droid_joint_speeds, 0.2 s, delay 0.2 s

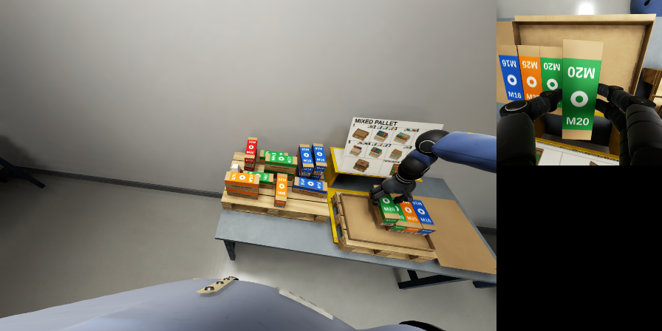R joints 94 63 -120 104 -70 -12 37, 660 -550 244, 1 -17 -99, -5 98 -17, 51, tips 0 -37 176, 15 37 178, -15 37 178. Torso joints 901. Base. Camera 132 5 992, 63 13 -76, 20 -98 -1

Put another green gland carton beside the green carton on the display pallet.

[-0.11, -0.23, -0.13, -0.03, -0.05, -0.26, 0.28, 0.76, 0.000, 0.000, 0.000, 0.000, 0.000, 0.000, 0.000, 0.000, 0.000, 0.002, 0.000, 0.000, 0.00]
